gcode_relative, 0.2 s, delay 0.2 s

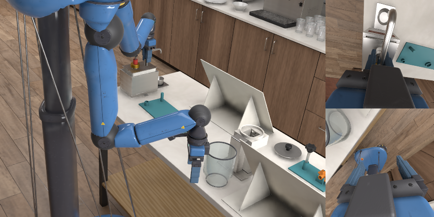R 390 -215 163, 0 0 -100, 0 -100 0, 94. L 213 732 179, 1 1 -100, 58 -82 0, 24. Base. Camera 200 -1380 1067, 5 87 -49, 100 -2 6

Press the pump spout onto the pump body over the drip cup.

T2 G91 G1 X0.0 Y0.0 Z-0.6 A0.0 B0.0 C0.0 S1.3
